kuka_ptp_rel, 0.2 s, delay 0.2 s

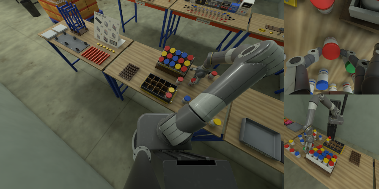R joints 55 51 26 91 -42 50 -12, 555 -363 84, 4 -1 -100, 95 -30 4, 48, tips 0 -38 176, 30 120 161, 0 33 177, -30 117 164. Torso joints 869. Base. Camera 3 156 858, 45 0 -89, 0 -100 0

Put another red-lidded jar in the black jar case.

PTP_REL {A1 0.85, A2 -1.73, A3 1.32, A4 0.51, A5 -0.36, A6 1.81, A7 -0.46}
GRIP(32.1)
SET_index({index_x 0.0, index_y -5.2, index_z 2.6})
SET_middle({middle_x 0.0, middle_y -1.1, middle_z -0.1})
SET_ring({ring_x 0.0, ring_y -3.8, ring_z 2.3})
